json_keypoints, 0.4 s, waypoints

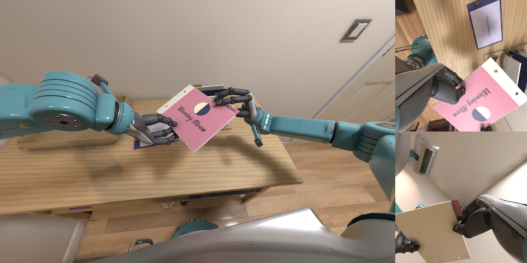R 428 -136 294, 11 99 8, 1 -9 100, 3, tips 15 37 124, 22 54 126, 4 55 126. L 405 -4 268, 39 -89 -25, 20 -18 96, 0, tips 19 -54 117, 21 -67 127, 4 -72 125. Base. Head -11 52. Camera 145 -15 547, 61 -12 -79, -20 -98 0
{"right": {"points": [415.2, -255.4, 284.2, 427.7, -135.5, 283.1, 428.0, -137.4, 305.6], "thumb": [15.1, 37.0, 124.2], "index": [22.3, 54.2, 126.3], "middle": [3.9, 54.9, 125.8]}, "left": {"points": [358.7, 102.8, 297.1, 407.1, -5.6, 277.2, 403.1, -2.1, 257.9], "thumb": [18.6, -54.3, 116.6], "index": [21.4, -66.7, 126.6], "middle": [4.2, -71.6, 124.9]}, "base": [0.0, 0.0, 0.000], "head": [-0.200, 0.903]}

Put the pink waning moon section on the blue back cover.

{"right": {"points": [432.0, -282.2, 294.9, 447.5, -162.4, 282.8, 447.8, -164.3, 319.0], "thumb": [15.1, 27.3, 124.4], "index": [22.5, 64.6, 125.6], "middle": [4.1, 65.4, 125.6]}, "left": {"points": [358.7, 102.7, 297.4, 406.9, -5.8, 277.2, 402.9, -2.2, 257.9], "thumb": [20.3, -68.0, 107.5], "index": [21.3, -53.8, 123.3], "middle": [4.2, -70.8, 124.9]}, "base": [0.0, 0.3, 0.000]}
